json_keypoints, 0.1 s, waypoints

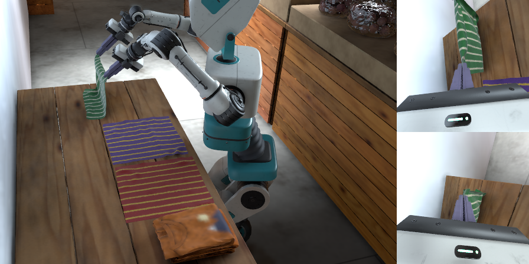R 662 -362 1003, 68 11 -73, -67 -32 -67, 2. L 567 -128 1003, 69 -20 -70, -72 -31 -62, 2. Base. Camera 99 1638 1864, 3 -85 -53, -100 -7 6
{"right": {"points": [581.1, -375.5, 1090.1, 669.8, -358.6, 1010.3, 655.2, -365.7, 995.5]}, "left": {"points": [485.1, -103.5, 1086.6, 559.4, -131.0, 995.8, 575.4, -124.2, 1009.5]}, "base": [0.0, 0.0, 0.000]}

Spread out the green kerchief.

{"right": {"points": [556.4, -398.0, 1059.1, 627.8, -376.8, 964.3, 610.4, -384.5, 952.2]}, "left": {"points": [454.6, -112.5, 1049.1, 515.2, -149.1, 951.6, 533.2, -141.6, 962.5]}, "base": [0.0, 0.0, -0.001]}
